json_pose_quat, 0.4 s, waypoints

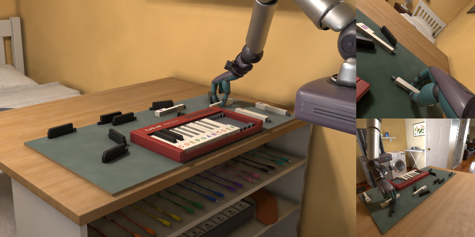R 616 -156 26, 0 1 -100, 100 3 0, 8, tips 15 36 124, 24 58 126, 6 58 125, -10 40 60, -21 40 54. Base. Camera -355 1107 496, 65 -69 -32, -72 -69 3
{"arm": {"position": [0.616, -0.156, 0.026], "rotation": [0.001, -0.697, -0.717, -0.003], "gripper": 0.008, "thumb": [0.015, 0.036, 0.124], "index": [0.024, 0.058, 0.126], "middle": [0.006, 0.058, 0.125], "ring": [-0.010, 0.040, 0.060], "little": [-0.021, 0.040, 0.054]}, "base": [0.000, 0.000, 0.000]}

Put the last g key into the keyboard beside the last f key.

{"arm": {"position": [0.615, -0.155, 0.059], "rotation": [0.002, -0.702, -0.712, -0.002], "gripper": 0.000, "thumb": [0.016, 0.049, 0.120], "index": [0.023, 0.052, 0.123], "middle": [0.006, 0.053, 0.123], "ring": [-0.010, 0.042, 0.057], "little": [-0.021, 0.041, 0.052]}}
